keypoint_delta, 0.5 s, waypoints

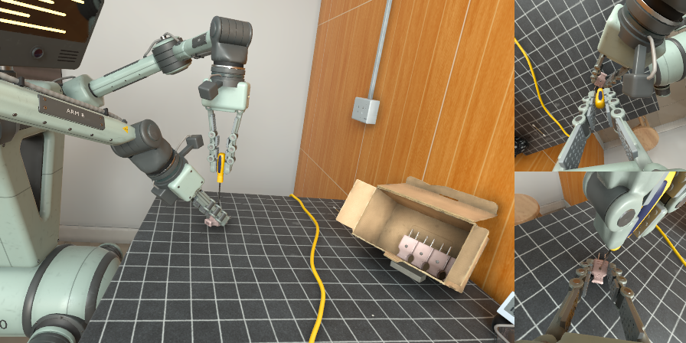R -60 289 627, 49 71 51, 73 0 -69, 28. L -55 178 630, 0 100 -1, -100 0 10, 14. Camera 314, 3 29 96, 99 -10 0

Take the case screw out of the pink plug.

R500501500521500481481500519 L498500500528500518471500486
